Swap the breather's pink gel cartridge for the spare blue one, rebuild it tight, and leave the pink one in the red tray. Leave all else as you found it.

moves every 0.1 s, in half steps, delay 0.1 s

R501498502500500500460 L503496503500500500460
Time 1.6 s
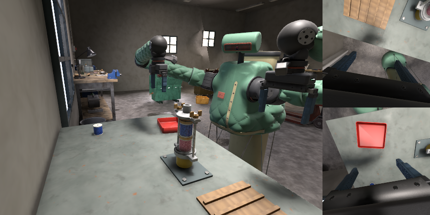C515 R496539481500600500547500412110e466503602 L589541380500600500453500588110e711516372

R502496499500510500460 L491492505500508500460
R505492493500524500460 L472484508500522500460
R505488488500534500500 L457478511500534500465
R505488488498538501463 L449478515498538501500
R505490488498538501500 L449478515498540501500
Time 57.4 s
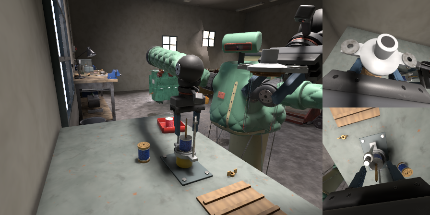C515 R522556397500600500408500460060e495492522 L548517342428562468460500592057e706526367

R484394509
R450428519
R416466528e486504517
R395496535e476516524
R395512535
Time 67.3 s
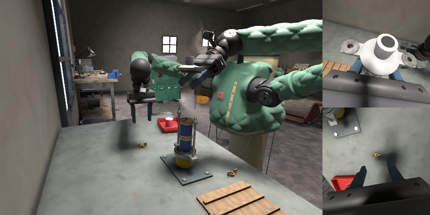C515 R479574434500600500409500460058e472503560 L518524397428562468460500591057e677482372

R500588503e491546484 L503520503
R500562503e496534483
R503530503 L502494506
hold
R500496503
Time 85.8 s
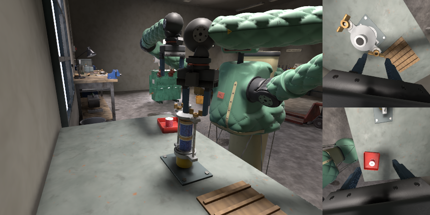C515 R512518462500600500413500450090e479474584 L528539382500600500583500444052e653478372

L531496539498472501500
L538496544497466500500
L543496531499466498500
L533498517502478499500
hold
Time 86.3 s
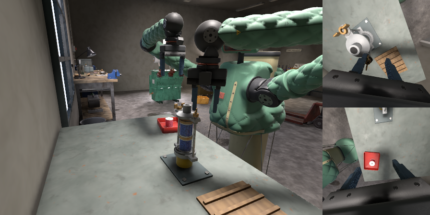C515 R513518463500600500413500450090e479474584 L535539389500600500594500465052e661477372

hold
hold
hold
hold
L516494494500484500500e505512493
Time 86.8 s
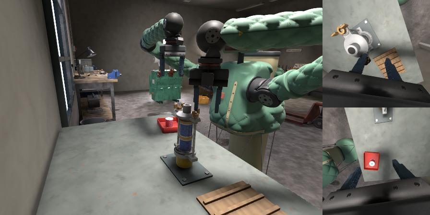C515 R512518462500600500413500450090e479474584 L536539389500600500594500466052e661478372

L530496482500470500500
L526496472498464501500
L508496467498464501500
L484496472500464500500
L467498483500464500500
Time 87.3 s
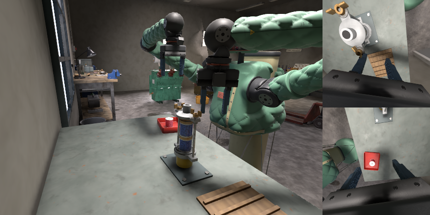C515 R513518462500600500413500450090e479474584 L539539382500600500600500494052e665479372

L456498504500462500500
L456496522500464500500
L466496540498464501500
L482496553498464501500
L500496558500464500500
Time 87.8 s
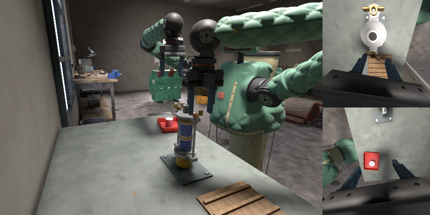C515 R512518462500600500413500450090e479474584 L529540388500600500596500528052e655471376

L518496551500466500500
L537498534500478500500
L548496509
L547496483
L534498466
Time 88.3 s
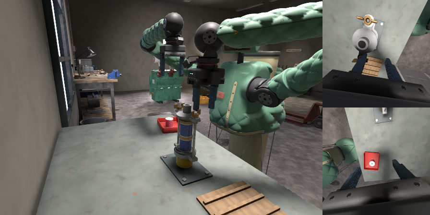C515 R513518462500600500413500450090e479474584 L537540393500600500591500542052e663471377

L507498457
L482498458
L461498473
L451496495
L455496521
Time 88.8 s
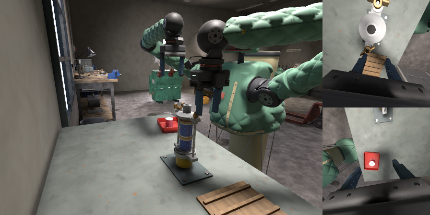C515 R512518462500600500413500450090e479474584 L532540385500600500591500542052e658471376

L472496541
L496496551
L519496550
L540496531
L550498512e534522487
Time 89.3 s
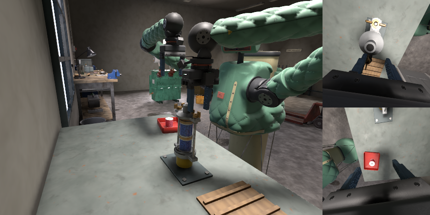C515 R513518462500600500413500450090e479474584 L534540394500600499591500542052e657468378

L548498485e532530482
L532498464
L508496454
L483496456
L461498476
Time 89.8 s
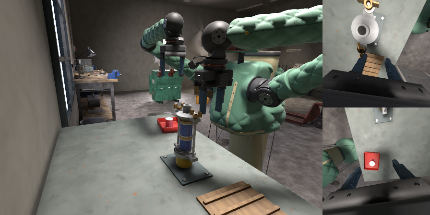C515 R513518462500600500413500450090e479474584 L538540386500600500591500542052e663473375

L452496497
L456496522
L472496541
L496498551
L521496548
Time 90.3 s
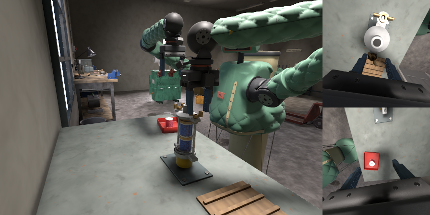C515 R512518462500600500413500450090e479474584 L529540391500600500591500542052e654468377

L540496531
L549496511
L545496485
L531498465
L508498454
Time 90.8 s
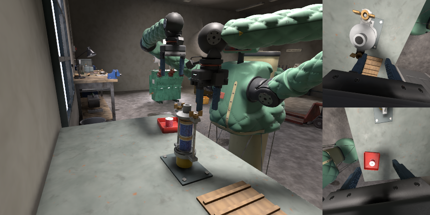C515 R513518462500600500413500450090e479474584 L539540390500600500591500542052e664472376

L483498456
L463498476
L455496497
L465496509
L482496513
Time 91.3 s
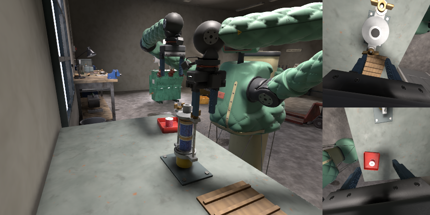C515 R512518462500600500413500450090e479474584 L532541385501600500591500542051e657470376

L490496516
L490496519
L492496518
hold
L493496517
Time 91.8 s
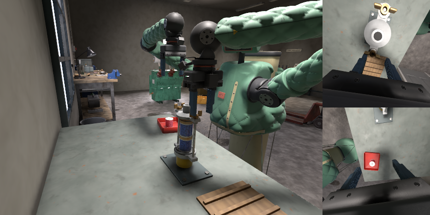C515 R513518462500600500413500450090e479474584 L531541385501600499590500544051e655469377

hold
hold
L498494507
L503490495
L505470493
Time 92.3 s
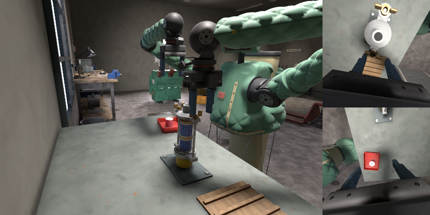C515 R512518463500600500413500450090e479474585 L530540385501600499590500543052e655469377

L507446496503502503538
L528428489
L550422475
L572430464
L581446459
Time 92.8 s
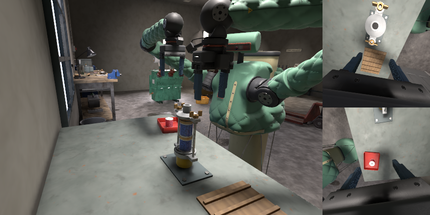C515 R513518462500600500413500450090e479474584 L540524380499600500590501543090e667470377

L574462463
L557472471
L532482488
hold
hold
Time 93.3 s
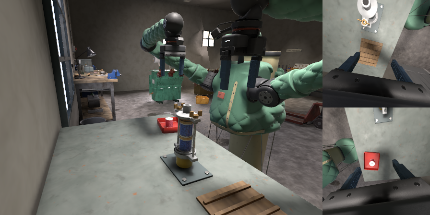C515 R512518462500600500413500450090e479474584 L552518373499600500590501543090e678475376

L500498503
hold
hold
L501498502
L501498502
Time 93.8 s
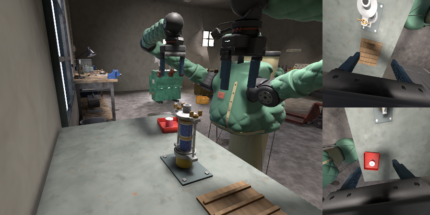C515 R513518462500600500413500450090e479474584 L552518373500600500590500543090e678475376

hold
hold
hold
L503496503
hold
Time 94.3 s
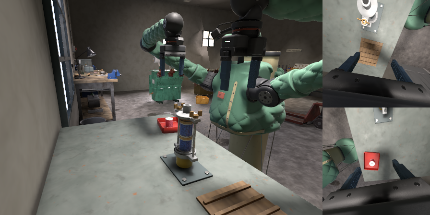C515 R513518462500600500413500450090e479474584 L552519373500600500590500543090e678475376

hold
hold
hold
hold
hold
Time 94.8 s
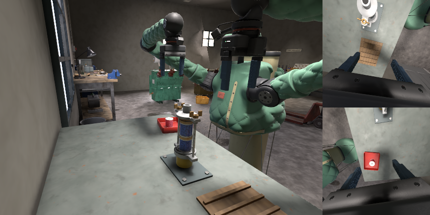C515 R513518462500600500413500450090e479474584 L552519373500600500590500543090e678475376

done
